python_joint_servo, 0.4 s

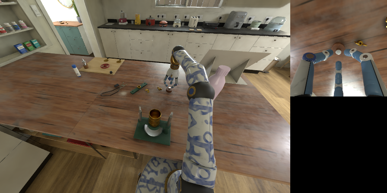R joints 2 50 28 44 -21 90 -28, 653 89 66, 0 1 -100, 71 71 1, 34, tips 0 -25 146, 22 12 147, -22 12 146. Torso joints 420. Base. Head 11 46. Camera 20 166 556, 69 13 -72, 19 -98 0
arm.servo_j([0.041, 0.868, 0.493, 0.766, -0.361, 1.565, -0.492])
arm.gripper.move(0.034)
arm.move_thumb(0.000, -0.025, 0.146)
arm.move_index(0.022, 0.012, 0.147)
arm.move_middle(-0.022, 0.012, 0.146)
torso.move(0.420)
base.move(0.000, 0.000, 0.000)
head.move(0.192, 0.798)

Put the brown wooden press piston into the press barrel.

arm.servo_j([0.058, 0.869, 0.488, 0.855, -0.359, 1.478, -0.481])
arm.gripper.move(0.030)
arm.move_thumb(0.000, -0.023, 0.146)
arm.move_index(0.019, 0.010, 0.146)
arm.move_middle(-0.020, 0.011, 0.146)
